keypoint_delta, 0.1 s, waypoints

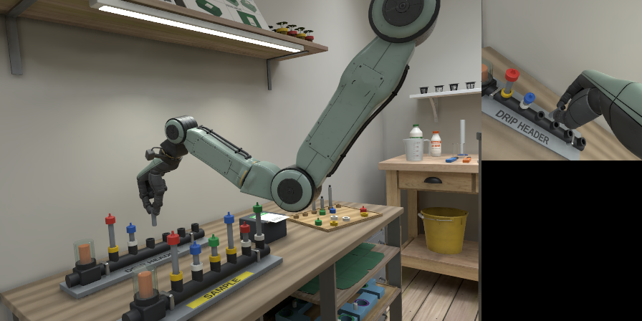R -271 221 1000, -3 100 3, -76 -5 65, 0, tips 21 42 148, 23 69 150, 8 54 76, -14 51 67. Base. Camera 378, -1 10 100, 100 6 0

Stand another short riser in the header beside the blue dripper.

R485522489499501499499501499t503516495i502484494m500500500r500499501 B500500500
